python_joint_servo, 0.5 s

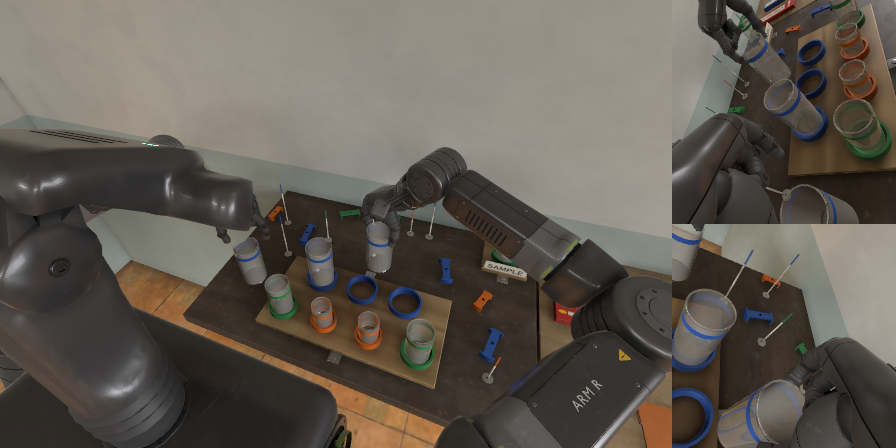R joints 96 39 -80 102 91 -63 4, 491 -59 152, 1 0 -100, 50 87 0, 33, tips 15 13 124, 15 78 125, 7 45 63, -10 42 57, -22 41 52. L joints 75 69 -52 124 101 -73 -9, 380 207 156, 0 -1 -100, -45 89 0, 47, tips 15 -5 124, 15 -89 125, 7 -44 74, -10 -40 66, -21 -39 59. Torso joints 252. Base. Camera -5 -198 652, 66 32 -68, 39 -92 -6
right.servo_j([1.682, 0.683, -1.404, 1.782, 1.591, -1.100, 0.065])
right.gripper.move(0.033)
right.move_thumb(0.015, 0.013, 0.124)
right.move_index(0.015, 0.078, 0.125)
right.move_middle(0.007, 0.045, 0.063)
right.move_ring(-0.010, 0.042, 0.057)
right.move_little(-0.022, 0.041, 0.052)
left.servo_j([1.303, 1.205, -0.912, 2.163, 1.767, -1.277, -0.163])
left.gripper.move(0.047)
left.move_thumb(0.015, -0.005, 0.124)
left.move_index(0.015, -0.089, 0.125)
left.move_middle(0.007, -0.044, 0.074)
left.move_ring(-0.010, -0.040, 0.066)
left.move_little(-0.021, -0.039, 0.059)
torso.move(0.252)
base.move(0.000, 0.000, 0.000)

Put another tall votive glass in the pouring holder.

right.servo_j([1.672, 0.967, -1.362, 2.024, 1.671, -1.126, 0.023])
right.gripper.move(0.018)
right.move_thumb(0.016, 0.032, 0.122)
right.move_index(0.017, 0.060, 0.122)
right.move_ring(-0.011, 0.042, 0.056)
right.move_little(-0.021, 0.041, 0.052)
left.servo_j([1.264, 1.257, -0.922, 2.154, 1.745, -1.239, -0.182])
left.gripper.move(0.046)
left.move_ring(-0.010, -0.041, 0.066)
torso.move(0.254)
